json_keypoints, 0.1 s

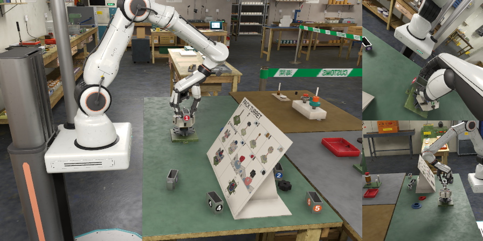R 432 168 1018, 0 0 -100, -100 -1 0, 23, tips 22 45 176, 34 90 178, 8 90 177, -14 61 79, -31 59 72. Base. Camera 269 -1055 1489, 11 92 -38, 99 -11 1
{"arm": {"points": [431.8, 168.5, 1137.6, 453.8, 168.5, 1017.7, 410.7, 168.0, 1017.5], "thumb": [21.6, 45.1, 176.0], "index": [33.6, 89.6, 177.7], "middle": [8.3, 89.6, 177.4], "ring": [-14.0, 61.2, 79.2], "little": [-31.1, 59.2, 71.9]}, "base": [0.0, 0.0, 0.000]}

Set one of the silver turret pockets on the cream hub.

{"arm": {"points": [433.5, 167.5, 1135.8, 447.5, 167.4, 1015.8, 419.3, 167.1, 1015.8], "thumb": [25.6, 80.2, 162.8], "index": [31.2, 71.7, 171.7], "middle": [7.6, 72.2, 169.7], "ring": [-14.2, 61.6, 79.0], "little": [-30.5, 59.1, 72.0]}}
